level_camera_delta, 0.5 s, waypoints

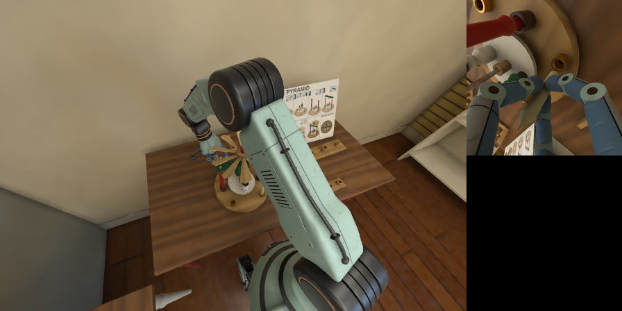R -53 629 403, 37 90 -25, -24 35 90, 9, tips 0 -10 145, 9 6 146, -14 7 146. Base. Camera 725, 0 81 58, 100 0 0

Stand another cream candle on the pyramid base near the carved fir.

R503502497500500500491t499505498i490498496m517492490
